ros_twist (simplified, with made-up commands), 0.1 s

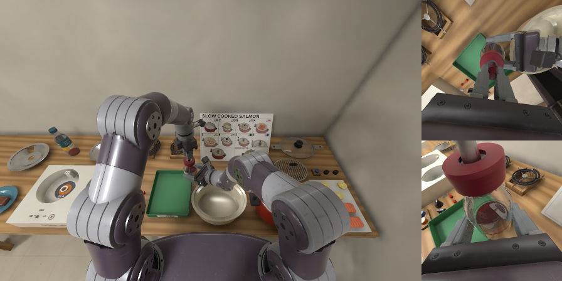R 464 95 156, 49 73 -47, 82 -57 -2, 69. L 467 99 290, 0 2 -100, -82 -57 -1, 16. Base. Head 0 49. Camera 22 0 890, 66 0 -75, 0 -100 0

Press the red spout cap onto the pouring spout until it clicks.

right_twist: {linear: {x: 0.000, y: 0.000, z: 0.000}, angular: {x: 0.00, y: 0.00, z: 0.00}}
right_gripper: {position: 0.059}
left_twist: {linear: {x: 0.007, y: -0.002, z: -0.023}, angular: {x: 0.00, y: 0.00, z: 0.00}}
left_gripper: {position: 0.009}
cmd_vel: {linear: {x: 0.000, y: 0.000}, angular: {z: 0.00}}
head: {pan: 0.00, tilt: 0.00}
